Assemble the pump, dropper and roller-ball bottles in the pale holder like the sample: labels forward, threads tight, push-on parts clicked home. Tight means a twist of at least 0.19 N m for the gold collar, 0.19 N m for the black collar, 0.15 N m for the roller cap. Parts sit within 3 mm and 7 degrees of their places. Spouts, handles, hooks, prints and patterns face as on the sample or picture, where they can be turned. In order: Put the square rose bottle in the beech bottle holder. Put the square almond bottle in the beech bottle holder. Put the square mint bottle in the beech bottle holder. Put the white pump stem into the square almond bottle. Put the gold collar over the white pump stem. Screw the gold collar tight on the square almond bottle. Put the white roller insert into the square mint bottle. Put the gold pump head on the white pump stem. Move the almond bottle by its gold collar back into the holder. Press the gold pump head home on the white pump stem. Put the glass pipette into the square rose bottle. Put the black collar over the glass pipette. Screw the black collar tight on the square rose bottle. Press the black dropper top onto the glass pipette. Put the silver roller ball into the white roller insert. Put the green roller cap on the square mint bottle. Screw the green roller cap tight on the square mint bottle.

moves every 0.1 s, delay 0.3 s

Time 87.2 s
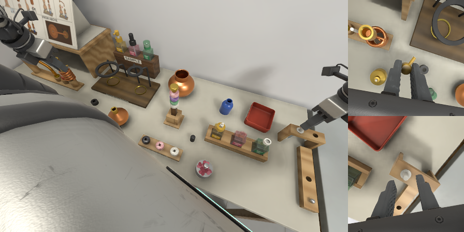C557 R608602304500600500593500538034e613547233 L405591359512595528592501461016e386546273 E537557

L553500496500528500500e502495521
L554500497500527500500e503495525
L554500497500527499500e505492530
L553499496500527499500e507489533
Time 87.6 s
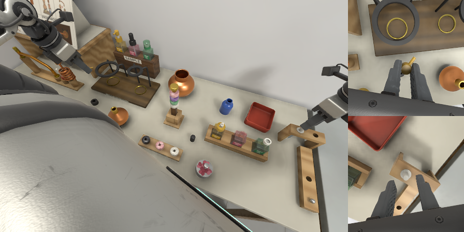C557 R608601304500600500593500538034e613547232 L428591358522595521568500426016e387545281 E537557

L553499496500527500500e511488538
L553500496500527500500e514487540
L553500497500527500500e518482543
L553499496500527499500e523480544
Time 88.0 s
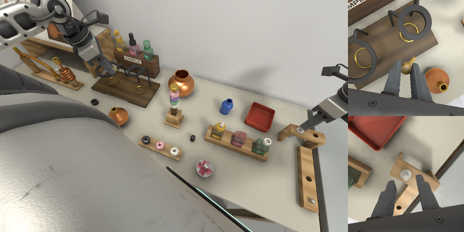C557 R608601304500600500593500538034e613547232 L452591356529595510532500405016e390541295 E537557

L553500494500527499500
L553500492500527500500
L552500488500527500500
L551501485500527500500e540480536
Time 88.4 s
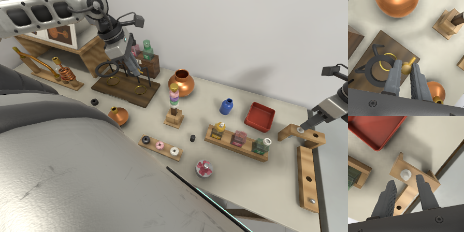C557 R608601304500600500593500538034e613547232 L475591354531595497491500400016e400532314 E537557

L550501481500527499500e542481532
L549500478500527499500
L546501474500527500500
L544502471500527500500
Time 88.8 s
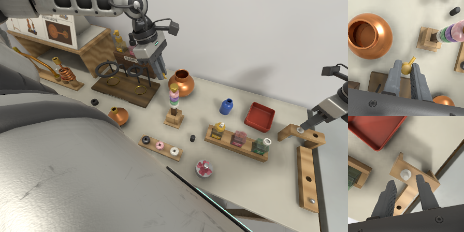C557 R608602304500600500593500538034e613547232 L498592347527595485452500412016e418524330 E537557

L542503468500527499500
L540503465500527499500e549494513
L538503462500527500500
L536502460500527500500
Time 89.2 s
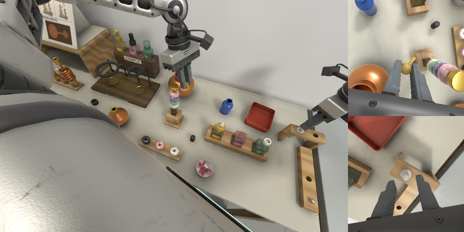C557 R608601304500600500593500538034e613547232 L518592335518595476421500439016e438521340 E537557

L534503460499527500500
L531503462499525500500
L524502471500519499500
L515501481500512499500
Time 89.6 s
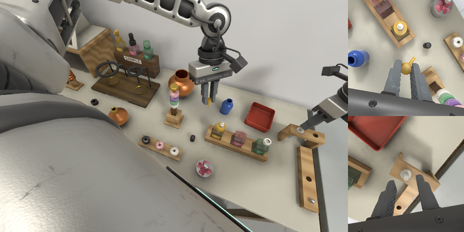C557 R608601304500600500593500538034e613547232 L535594315505595469402499481016e461520342 E537557

L508501490500507500500
L504501495500503500500
L502500498500501500500
hold
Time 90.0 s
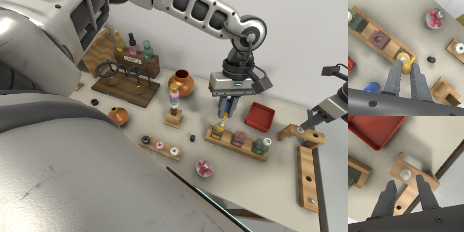C557 R608601304500600500593500538034e613547232 L541595308500595469400500498016e474521341 E537557

hold
hold
L499501500e499497500
L499502500e499497500
L500503499500498500500
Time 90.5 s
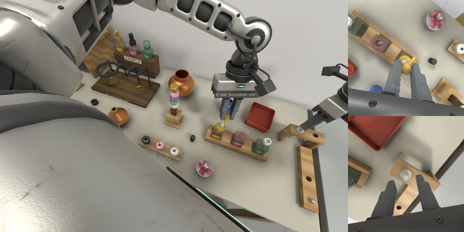C557 R608601304500600500593500538034e613547232 L541595307500595469400500499016e474522341 E537557

L500504499500496500500
L500505499500494500500
L500506500500494500500
L500506500500494500500
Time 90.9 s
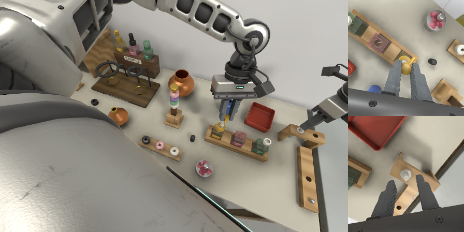C557 R608602304500600500593500538034e613548232 L541596307501595469400500496016e474521341 E537557

L499506500500494500500
L500506500500493500500
L500505500500492499500
L500505500500491500500
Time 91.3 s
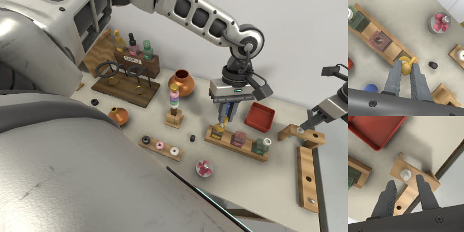C557 R608602304500600500593500538034e613548232 L541599307504595469401500485016e473522341 E537557

L500506500500490500500
L500505500500497500500
L500503500500509500500
L500503500500517500500
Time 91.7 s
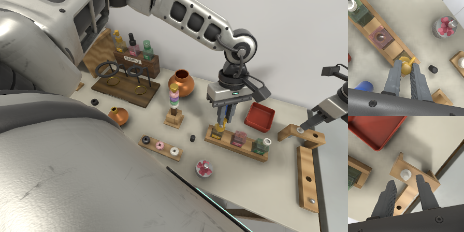C557 R608602304500600500593500538034e613547232 L541601307508595470404500473016e472523342 E537557

L500504500500519500500
L500504500500516500500
L500505500500511500500
L499506500
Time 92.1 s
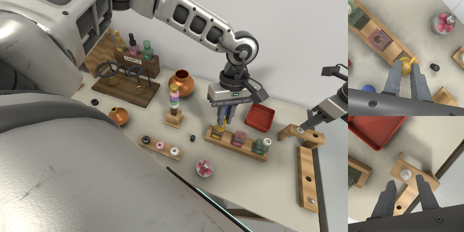C557 R608602304500600500593500538034e613548233 L541601307503595469400500492016e474525341 E537557

L499507500501499501500
L499508500501496501500e503499499
L499511500
L499513500
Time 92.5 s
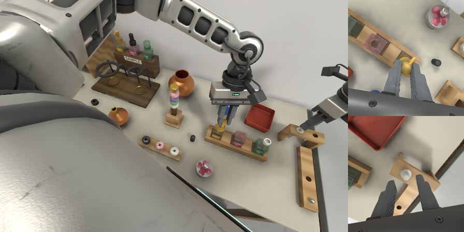C557 R608602304500600500593500538034e613548233 L542602307500595469400500500016e476525341 E537557

L499515500
L500501501500500500500
hold
hold
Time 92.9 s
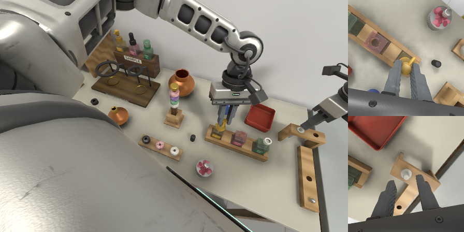C557 R608601305500600500593500538034e613547233 L542602307501595469400500498016e476524341 E537557

hold
hold
L500500500
hold
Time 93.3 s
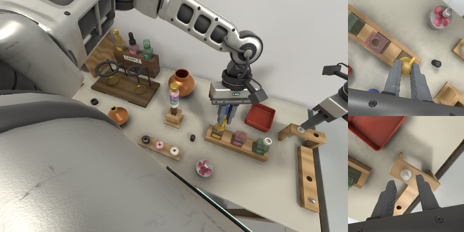C557 R608601304500600500593500538034e613547232 L541601307501595469400500497016e475524341 E537557

L499497500
L499492500
L500489500
L500491500
L500494500
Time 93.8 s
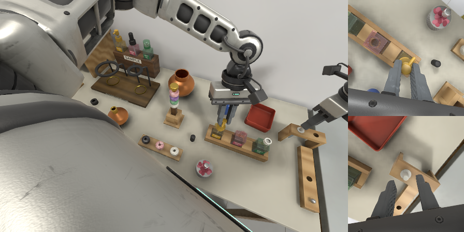C557 R608601304500600500593500538034e613547232 L541600307501595469400500498016e475523341 E537557

hold
hold
hold
hold
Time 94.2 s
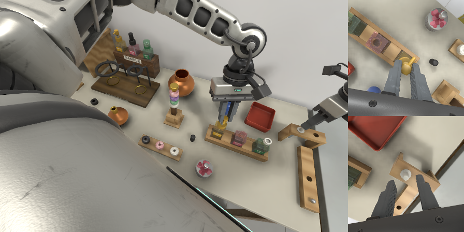C557 R608601304500600500593500538034e613547232 L541597307501595469400500498016e474522341 E537557

L500501500
L499502500500497500500
L499503500500490500500
L500504500500486500500
L500505500500487500500
L500505500500488500500
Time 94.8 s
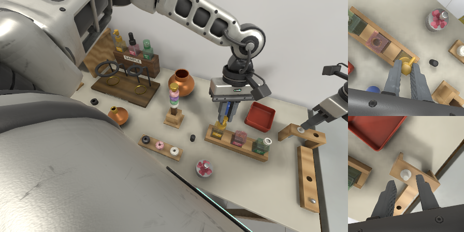C557 R608601304500600500593500538034e613547232 L541598307503595469400500491016e473522341 E537557

L500505500500489500500
L500505500500498500500
L500503500500510500500
L500502500500517500500
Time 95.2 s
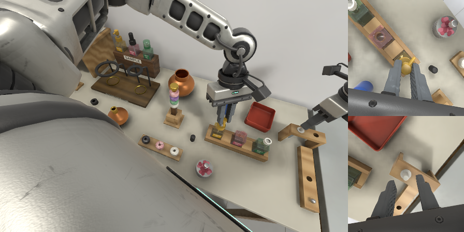C557 R608601304500600500593500538034e613547232 L541600307509595470404500472016e471522342 E537557

L500502500500519500500e511501498
L500502500500515500500
L499503500500510501500
L499504500500504501500
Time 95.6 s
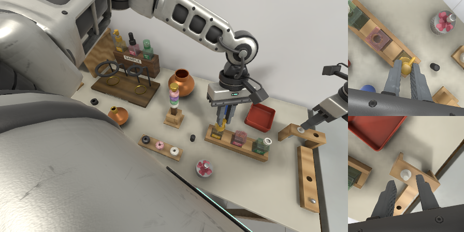C557 R608601304500600500593500538034e613547233 L541601307502595469400501496016e474524341 E537557

L499505501500498500500
L499507501500496500500
L498509500
L498512500501499501500
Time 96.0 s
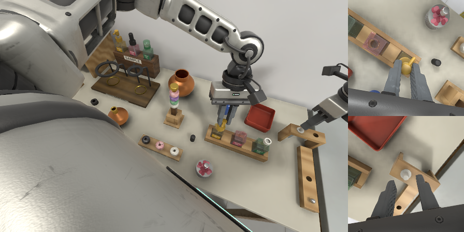C557 R608601304500600500593500538034e613547233 L541601307500595469400501500016e476524341 E537557

L498514501
L500500501500500500500
L499500501
hold
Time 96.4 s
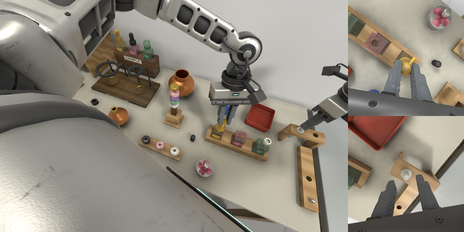C557 R608601304500600500593500538034e613547233 L542602307501595469400501498016e476524341 E537557

hold
hold
L500500500
L499499500500499501500
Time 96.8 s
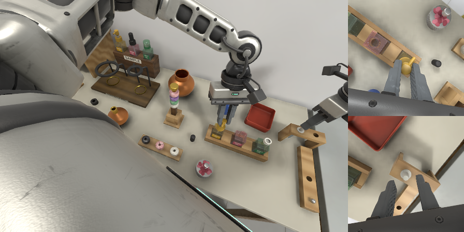C557 R608601304500600500593500538034e613547232 L541601307502595469400501498016e475524341 E537557

L499496500
L500492500501500501500
L500490500
L500491500
L500495500
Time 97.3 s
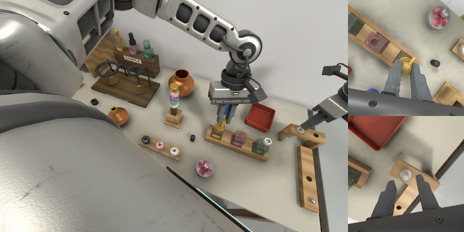C557 R608601304500600500593500538034e613547232 L541599307500595469400500498016e475523341 E537557

hold
hold
hold
hold
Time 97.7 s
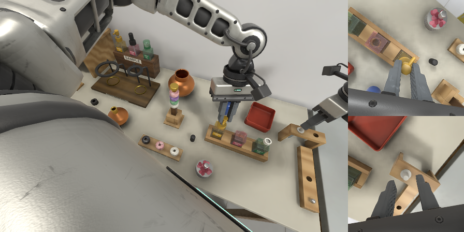C557 R608601304500600500593500538034e613547232 L541598307500595469400500498016e474522341 E537557

L499502500500499500500
L499503500500492500500
L500503500499486500500
L500504500500486500500
L500505500500488500500
L500506500500489500500
L499505500500495500500
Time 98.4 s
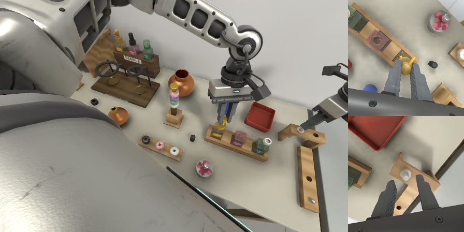C557 R608601304500600500593500538034e613547232 L541599307505595469401500484016e472522341 E537557

L500504500500506500500
L500503500500515500500
L501502500500519500500e511500498
L500503500500517500500
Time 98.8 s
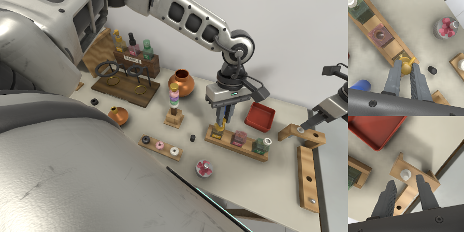C557 R608601304500600500593500538034e613547232 L541601307507595470403500477016e472523342 E537557

L499504500500512500500
hold
L498505501500499501500
L498507501501497501500
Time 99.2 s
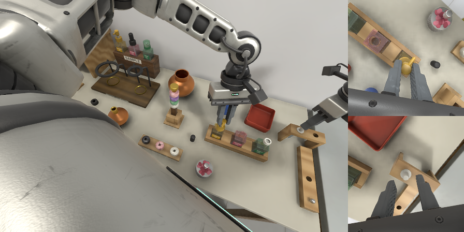C557 R608601304500600500593500538034e613547233 L541602307500595469400500500016e475524341 E537557

L498509501501497501500
L498512501
L498514501
L499500501500500500500
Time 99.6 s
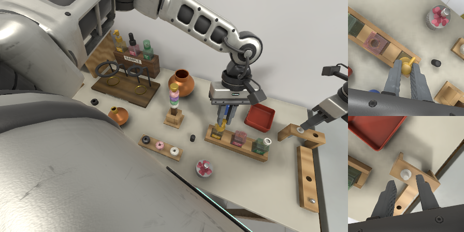C557 R608601304500600500593500538034e613547233 L541602307501595469400501499016e475524341 E537557

hold
hold
hold
hold
